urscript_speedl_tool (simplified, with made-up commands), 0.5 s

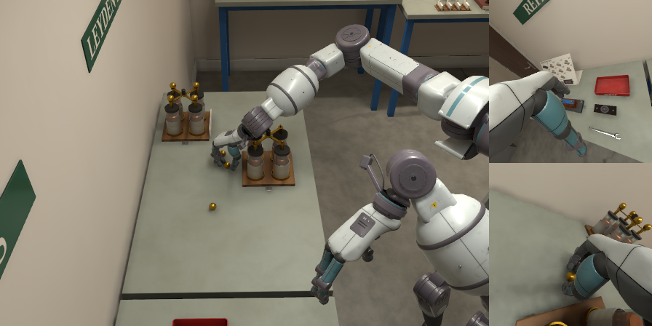R -81 1223 1426, -1 100 0, -86 -1 52, 33, tips 22 31 153, 30 84 154, 6 84 154. L 193 842 637, 0 100 0, 79 0 62, 119, tips 22 14 152, 30 -130 154, 6 -130 154. Base. Camera 1243, -1 65 76, 100 1 0

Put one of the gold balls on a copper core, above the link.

right: speedl(in_tool([0.000, 0.000, -0.002, 0.00, 0.00, 0.00]), a=5)
right: rq_move(219)
right: set_thumb([-0.001, 0.017, 0.000])
right: set_index([-0.002, -0.013, 0.000])
right: set_middle([-0.001, -0.015, 0.000])
left: speedl(in_tool([0.000, 0.000, 0.000, 0.00, 0.00, 0.00]), a=5)
left: rq_move(0)
left: set_thumb([0.000, 0.000, 0.000])
left: set_index([0.000, 0.000, 0.000])
left: set_middle([0.000, 0.000, 0.000])
set_base([0.000, 0.000, 0.000])
